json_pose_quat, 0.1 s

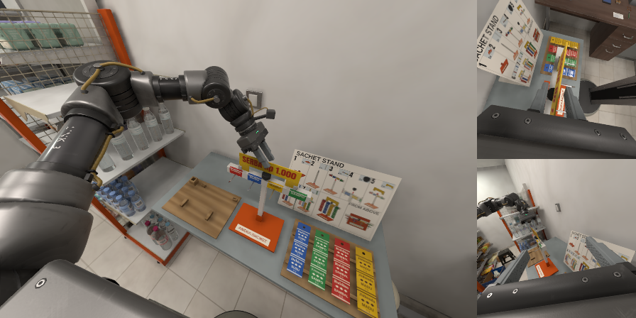R 428 -405 447, 61 79 -7, 79 -61 -3, 110. L 546 51 384, -11 -61 -78, -98 19 -1, 31. Base. Head 17 40. Camera 132 25 731, 73 23 -64, 30 -95 0
{"right": {"position": [0.428, -0.405, 0.447], "rotation": [0.310, -0.660, -0.315, -0.608], "gripper": 0.110}, "left": {"position": [0.546, 0.051, 0.384], "rotation": [0.253, 0.599, -0.729, 0.212], "gripper": 0.031}, "base": [0.000, 0.000, 0.000], "head": [0.304, 0.700]}

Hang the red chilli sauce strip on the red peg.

{"left": {"position": [0.547, 0.078, 0.413], "rotation": [0.250, 0.604, -0.727, 0.209], "gripper": 0.070}}
